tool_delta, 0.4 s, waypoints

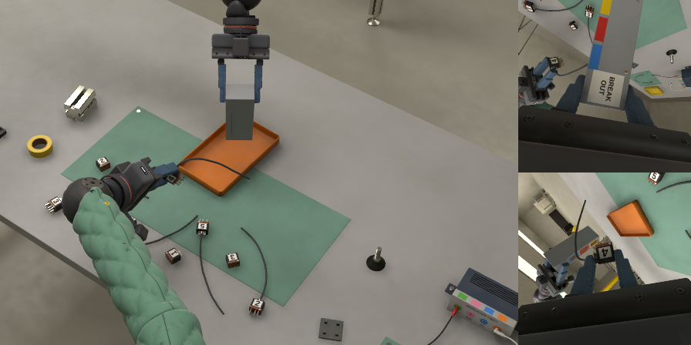R -145 1196 1026, 56 44 70, -57 82 -6, 30. L -5 1120 1166, 0 75 -66, 100 1 2, 56. Camera 1411, 2 76 65, 100 -3 0

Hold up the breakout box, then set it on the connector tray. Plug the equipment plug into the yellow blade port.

R477493517514474479470 L460473519499481480490
